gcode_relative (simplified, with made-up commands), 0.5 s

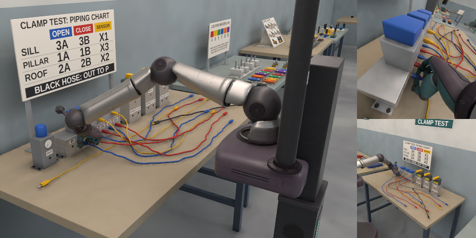R 747 69 27, 40 -6 -91, -1 -100 7, 1, tips 17 35 105, 18 58 108, 6 45 63, -10 43 56, -22 42 50. Base. Camera -227 1044 671, 45 -81 -37, -87 -49 2

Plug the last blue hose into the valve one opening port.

G91 G1 X3.8 Y-0.4 Z-1.3 A-5.2 B-1.1 C0.2 S0.0
M100 (thumb) -1.4 -0.1 0.7
M100 (index) 0.9 -0.4 -2.5
